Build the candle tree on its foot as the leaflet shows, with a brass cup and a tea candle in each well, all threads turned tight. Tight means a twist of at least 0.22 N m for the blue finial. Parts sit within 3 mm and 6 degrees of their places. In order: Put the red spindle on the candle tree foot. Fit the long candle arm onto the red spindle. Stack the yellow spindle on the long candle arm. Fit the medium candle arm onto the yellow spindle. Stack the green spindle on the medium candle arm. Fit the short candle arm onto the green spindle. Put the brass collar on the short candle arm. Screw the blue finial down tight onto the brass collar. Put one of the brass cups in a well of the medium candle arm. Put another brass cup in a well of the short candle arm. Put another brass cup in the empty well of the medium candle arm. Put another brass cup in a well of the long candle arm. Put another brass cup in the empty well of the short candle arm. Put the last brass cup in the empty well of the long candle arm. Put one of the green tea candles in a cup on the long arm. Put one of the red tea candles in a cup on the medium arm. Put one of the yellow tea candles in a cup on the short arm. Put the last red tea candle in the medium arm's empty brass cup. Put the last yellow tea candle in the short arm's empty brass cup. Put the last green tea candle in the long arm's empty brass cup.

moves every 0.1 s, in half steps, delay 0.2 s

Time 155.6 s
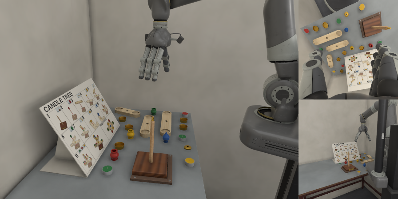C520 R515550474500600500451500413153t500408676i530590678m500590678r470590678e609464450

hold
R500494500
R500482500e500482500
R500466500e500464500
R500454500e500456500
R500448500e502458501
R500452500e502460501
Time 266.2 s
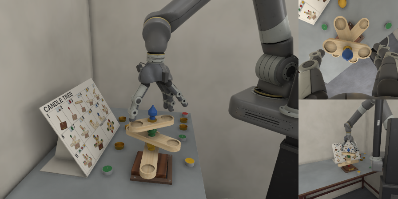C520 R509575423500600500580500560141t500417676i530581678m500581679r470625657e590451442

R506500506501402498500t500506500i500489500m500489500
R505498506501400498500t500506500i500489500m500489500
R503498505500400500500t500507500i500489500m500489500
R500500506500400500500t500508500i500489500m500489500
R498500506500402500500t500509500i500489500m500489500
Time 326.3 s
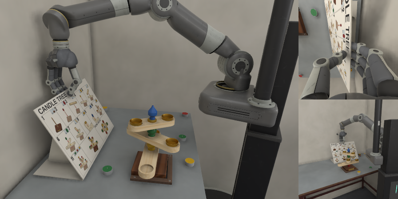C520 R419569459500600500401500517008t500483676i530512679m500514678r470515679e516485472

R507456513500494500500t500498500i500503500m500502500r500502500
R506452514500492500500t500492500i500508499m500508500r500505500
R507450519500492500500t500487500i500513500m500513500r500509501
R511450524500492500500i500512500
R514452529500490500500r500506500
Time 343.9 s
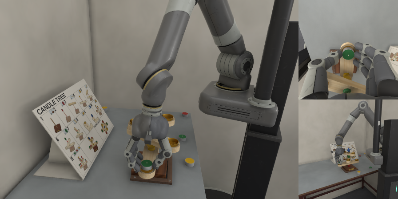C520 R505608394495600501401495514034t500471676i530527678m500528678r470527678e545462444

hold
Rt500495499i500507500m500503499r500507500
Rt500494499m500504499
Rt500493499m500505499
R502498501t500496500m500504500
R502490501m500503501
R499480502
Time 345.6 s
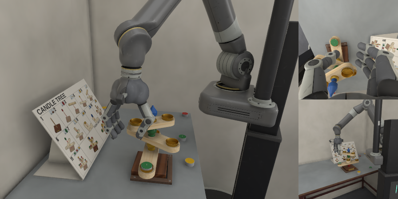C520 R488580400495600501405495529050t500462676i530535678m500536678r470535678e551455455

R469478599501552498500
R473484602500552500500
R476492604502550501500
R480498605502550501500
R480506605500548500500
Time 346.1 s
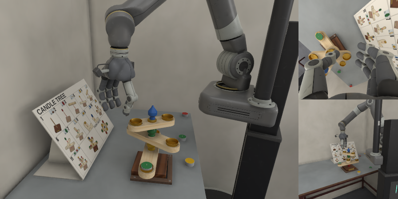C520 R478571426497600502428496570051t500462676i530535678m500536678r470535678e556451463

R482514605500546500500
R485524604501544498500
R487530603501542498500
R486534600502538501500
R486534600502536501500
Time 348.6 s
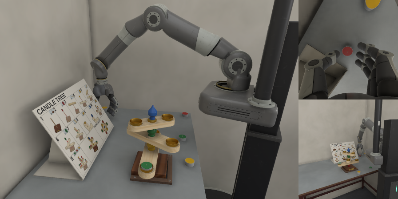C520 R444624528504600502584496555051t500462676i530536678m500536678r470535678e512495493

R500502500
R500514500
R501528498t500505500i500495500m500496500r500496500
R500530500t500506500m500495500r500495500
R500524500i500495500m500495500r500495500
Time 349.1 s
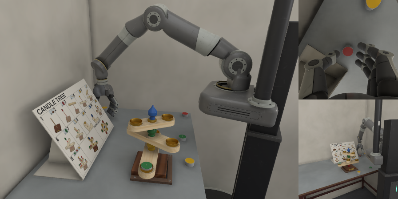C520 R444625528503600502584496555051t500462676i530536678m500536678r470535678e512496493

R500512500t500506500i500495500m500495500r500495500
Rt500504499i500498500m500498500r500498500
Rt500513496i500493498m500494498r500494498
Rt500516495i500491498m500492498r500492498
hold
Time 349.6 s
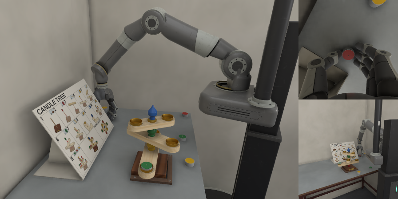C520 R443630528503600502584497555037t500469676i530529678m500529678r470529678e510499493

Rt500509498m500489498
Rt500505499i500499500m500491498r500499500
Rt500501500i500502501m500492499r500501501
R502498501t500499500i500504501m500493499r500503501
R502480501t500499500i500504501m500494499r500503501
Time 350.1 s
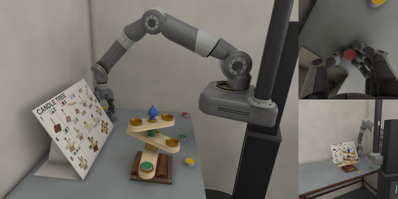C520 R444630528503600502584496555033t500475674i530520676m500532678r470522676e510499493

R504458501t500499501i500503501r500503501
R519442506i500502501m500496499
R539438510r500502500
R560440502t500501500i500501500
R576444484i500501500r500501500
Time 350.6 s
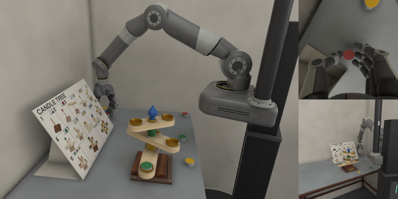C520 R446623528503600502584497555035t500471676i530525678m500529678r470525678e513492492

R576450457501498498500
R564456434i500501500m500498500
R553462418499498497500
R545464409499498497500r500501500
R539466407501498498500
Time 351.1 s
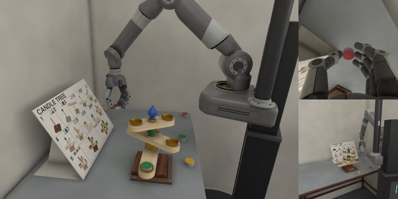C520 R464608521502600502583497555035t500471676i530526678m500529678r470526678e527472486

R536468404501496498500t500500499
R532470403
R530472403499496497500
R530472403t500501500
R528472402499496497500t500503500i500499500m500497499r500499500
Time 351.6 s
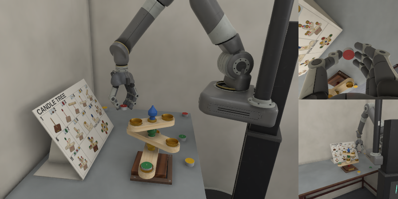C520 R475598495502600503582497557036t500471676i530526678m500529679r470527678e541460472

R526472403t500505499i500498500m500496499r500498500
R526474401501496498500
R526476401501492498500t500503499i500499500
R526476401498490499500t500502500m500497499
R525476405498490499500t500501500i500501500r500501500
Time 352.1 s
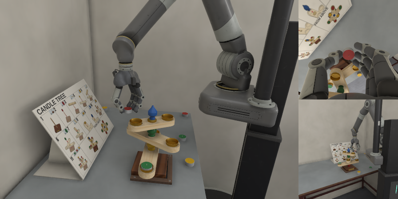C520 R482591468503600503580496560034t500472676i530525678m500529678r470526678e552453463

R526478410501486498500
R522486423501480498500t500501500
R518494443501478498500i500501500m500498499
R509502465500480500500
R504508480498484499500
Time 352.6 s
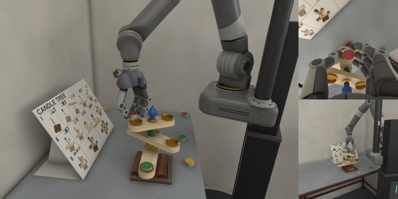C520 R489585443503600504571495570035t500471676i530525678m500529678r470526678e560451457

R503518490499490497500m500498500
R501524498
R500516500
hold
R500500500499500502500
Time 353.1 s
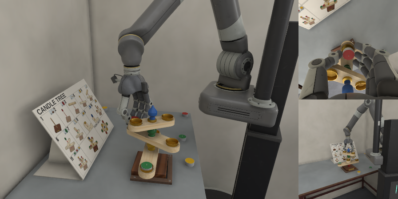C520 R491588437504600504562494578035t500471676i530526678m500529678r470526678e558452455

hold
hold
hold
hold
R500504500
R498508499
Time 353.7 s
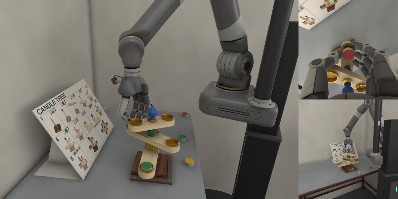C520 R491589437503600504562495578035t500471676i530526678m500529678r470526678e558452454

R498510499
R498510499e488504505
R500512500
R499512502
R500508500
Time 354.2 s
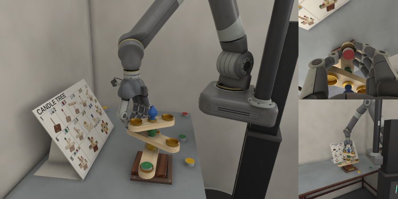C520 R490592437503600504562495578035t500471676i530526678m500529678r470526678e556453454

hold
hold
Rt500501500m500498500
R500500500500498500500t500501500m500499500
Rt500499500i500501500m500501500r500501500
R500498500500500500500t500498500i500503500m500502500r500503500
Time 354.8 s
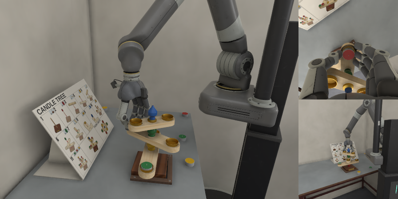C520 R490593437503600504562495579036t500471676i530526678m500529679r470526678e555454454

R502490501t500496500i500504500m500504500r500504500
R501482503t500495500i500505500m500505500r500505500
R499476504500496500500t500494500i500506500m500503500r500505500
R495476511500492500500
R487480527500484500500m500500499
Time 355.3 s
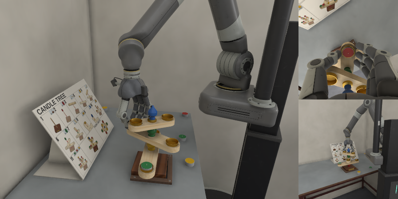C520 R490590437503600504561495579044t500467676i530530678m500534679r470531678e556453455

R479484546500474500500t500498499i500502500m500501499r500503500
R468490570500472500500
R462500591500474500500
R459508598500476500500i500501500
R459512598500478500500
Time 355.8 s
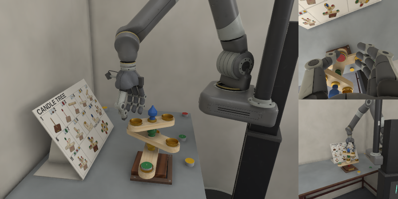C520 R485586450502600504544495590049t500463676i530535678m500535678r470535678e557451460

R459512598500478500500
R459514598500478500500
R459518598500480500500
R460520596499480502500
R462520597501478503500
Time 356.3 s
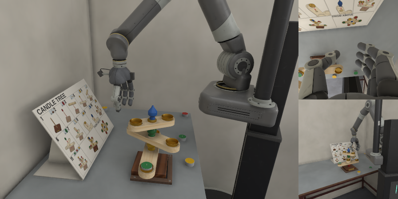C520 R473590477502600504523496597050t500462675i530535678m500535678r470536678e548455469

R462520597502478501500
R462522595500478500500
R462526595499476502500
R462526597501476503500
R460524596501478503500
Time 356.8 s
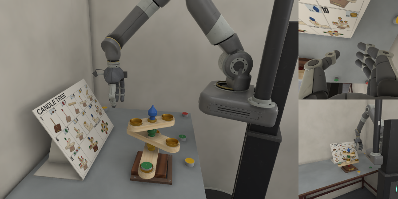C520 R462596504501600504502496600050t500462675i530535678m500535678r470536678e537463481

R458526596499478502500
R458528594499478502500
R458528594501478503500
R458528594502478501500
R459530592500478500500
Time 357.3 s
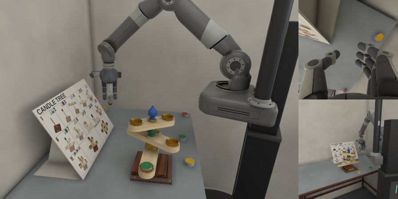C520 R451603531500600503479497598050t500462675i530535678m500535678r470536678e527476497

R460534590499478502500
R463538585501476503500
R466542575501476503500
R470546562499476502500
R476546549499478502500
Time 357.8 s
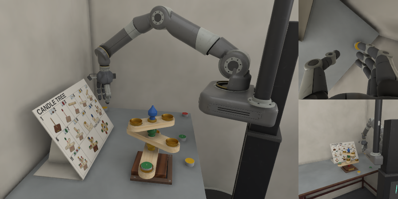C520 R440613556499600503458497591050t500462675i530535678m500535678r470536678e519495513

R486542531501486503500
R493534515501494503500
R497518503
R498506499502498501500
hold
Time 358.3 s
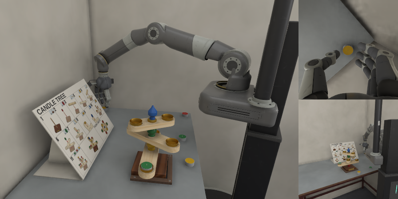C520 R436624565499600502446497584050t500462675i530535678m500535678r470536678e516513521

hold
R500514500
R500528500t500503500i500495500m500496500r500496500
R500530500t500504500r500495500
R500522500t500504500i500495500m500495500
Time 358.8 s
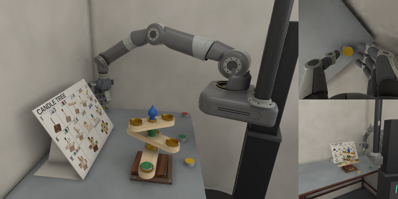C520 R436626565498600503445497584050t500462675i530535678m500535678r470536678e515514520

R500512500t500504500i500495500m500496500r500496500
Rt500504500m500496500r500496500
Rt500504500
Rt500506499i500496499m500497500r500497500
Rt500515495i500491497m500492498r500492498
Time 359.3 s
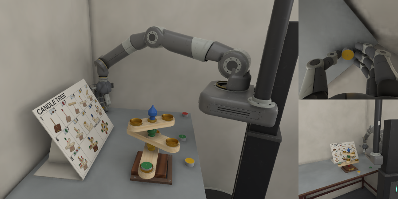C520 R435630565498600503445497584038t500468675i530528678m500529678r470529678e514518521

Rt500522493i500488497m500488497r500489497
Rt500516495i500492498m500489497r500492498
Rt500510498
R500498500t500502500i500502501m500489498r500502501
R501482498t500499501i500504502m500490498r500504502
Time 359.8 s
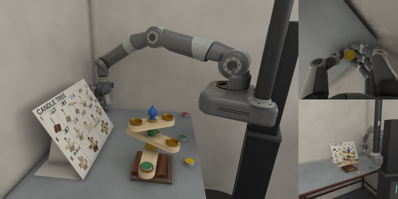C520 R435630565498600503445497584032t500477674i530517675m500532679r470519675e514517521

R504462495t500498501i500505502m500492499r500505502
R508446481t500499500i500504501r500504501
R515444465t500499500i500503501m500495499r500503501
R525446445
R533448428r500502501
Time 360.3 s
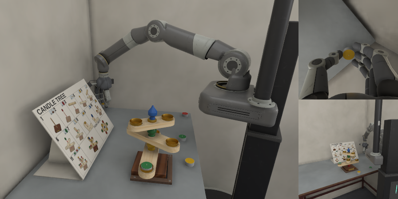C520 R437622562498600503445496583034t500472676i530522677m500529679r470523677e516510519

R536448417i500501500r500502500e530412463
R539452414t500501500m500497499
R539454414499502497500i500501500
R538456409t500501500
R538458409i500501500
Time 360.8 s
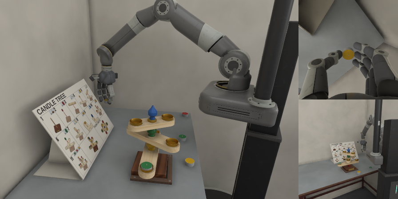C520 R446608541498600503445496584035t500470676i530523678m500528678r470526678e523486510

R540460410500502500500t500501500
R538460409500504500500
R537462409499504497500
R535466408499506497500
R535466406499506497500
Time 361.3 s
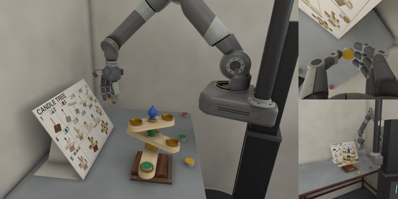C520 R457596516497600504447495585035t500470676i530524678m500528678r470526678e534468495

R535466406501506498500
R535466406501506498500
R535466406498506499500
R535466406498506499500
R535464406
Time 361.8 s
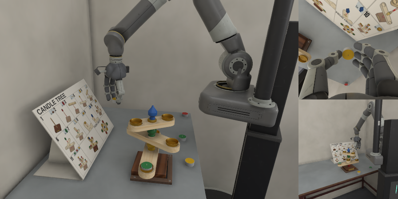C520 R467587490498600504453495588035t500470676i530524678m500528678r470526678e545457482

R535466406501502498500
R535468406501504498500
R535468406
R535468406
R536470404498502499500
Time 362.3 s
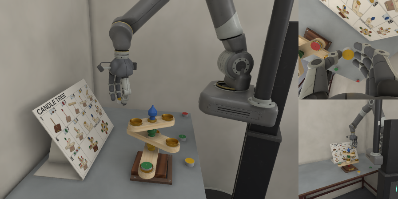C520 R477577463498600504456495590035t500470676i530524678m500528678r470526678e557450472

R534472404
R536474404501502498500
R536480402501504498500
R536488404500504500500
R533502412500506500500
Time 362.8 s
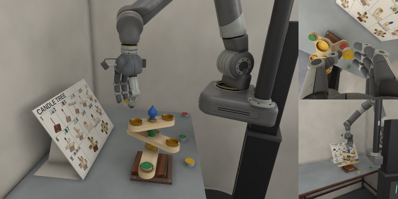C520 R487569437498600505458495591035t500470676i530524678m500528678r470526678e565447466

R529516427500508500500
R519526453
R508528480498502499500
R504518495
hold
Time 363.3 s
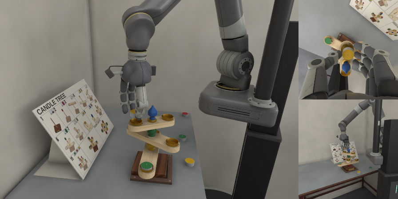C520 R494573417498600506463494593035t500470676i530524678m500528678r470526678e564448460

hold
hold
hold
hold
hold
R500504500
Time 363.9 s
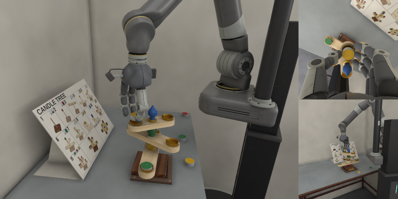C520 R494574417498600505463495593035t500470676i530524678m500528678r470526678e563449459

R500508500
R500510500
R500510500
R500512500
R500514500
hold
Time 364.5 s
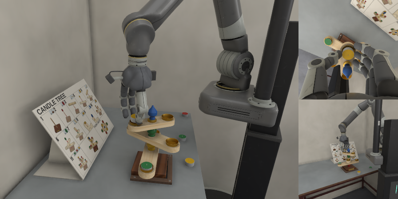C520 R494576417498600505463495593035t500470676i530524678m500528678r470526678e562449459

hold
hold
hold
Rt500501500m500499500
hold
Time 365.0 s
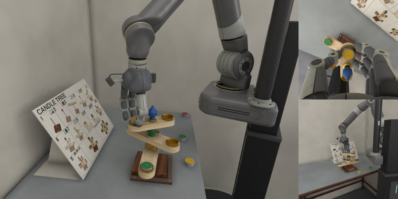C520 R494578417498600505463495593035t500470676i530524678m500528678r470526678e561450458

Rt500499500i500501500m500501500r500501500
Rt500498500i500503500m500502500r500503500
R500490500t500496500i500504500m500504500r500504500
R501480503t500495500i500505500m500505500r500505500
R498470512t500495500i500507500r500505500
R496464526i500506500r500504500
R497460551500496500500t500499499
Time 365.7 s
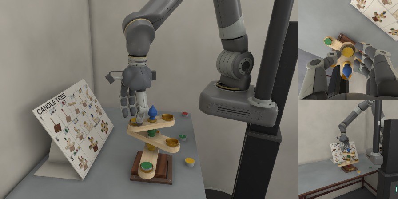C520 R494575418498600505463495593044t500466676i530529678m500532679r470530678e562449459

R500462575500490500500t500498499i500503500m500502499r500503500
R507474592500482500500
R513492600501474498500t500499500m500502500
R519506600501470498500i500501500
R524514599500468500500
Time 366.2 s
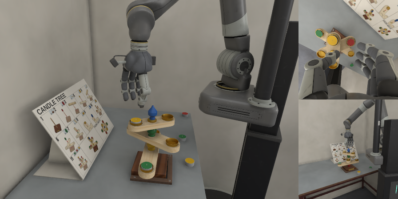C520 R495566436497600504453495588049t500462676i530535678m500535678r470535678e572445466

R526520600502466501500
R526524598503464499500
R527528594501464498500
R530528593500464500500
R532528594502466501500
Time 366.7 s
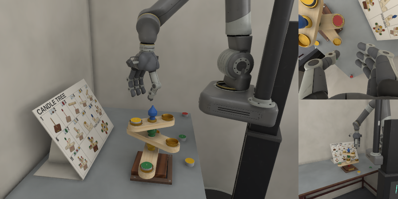C520 R501571464497600503427496568051t500462676i530535678m500536678r470535678e582443472

R532528594502466501500
R531528589501464498500
R533530590501464498500
R535530588502464501500
R540530588502464501500
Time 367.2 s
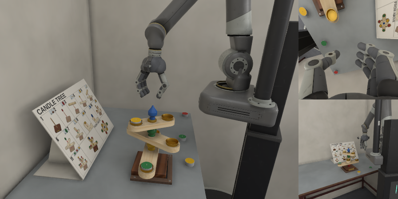C520 R510580489496600501408496540051t500462676i530535678m500536678r470535678e584443475

R542530586503464499500
R545534585503464499500
R546534581502464501500
R551532579500466500500
R558534577503466499500
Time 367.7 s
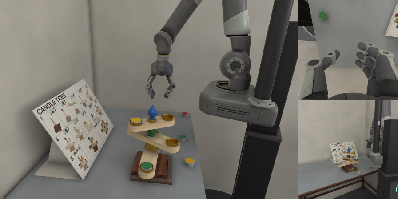C520 R522589513496600500400496506051t500462676i530535678m500536678r470535678e580444481

R561536573503464499500
R562538569502464501500
R565540568502464501500
R567546561501464498500
R568550552501464498500
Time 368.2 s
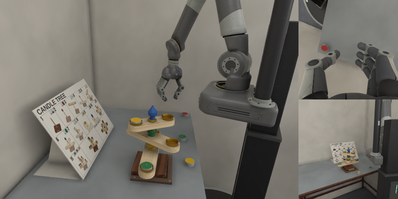C520 R538599534496600498404495472051t500462676i530535678m500536678r470535678e575446492

R570554545503464499500
R570558538502464501500
R566562529502468501500
R557560520503472499500
R537548509503482499500
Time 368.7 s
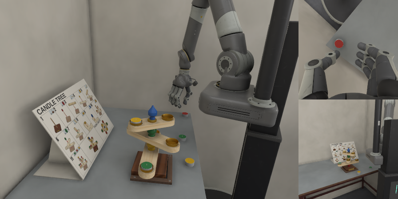C520 R557614547497600497419496441051t500462676i530535678m500536678r470535678e574453512

R518536503502492501500
R506518502
hold
hold
hold
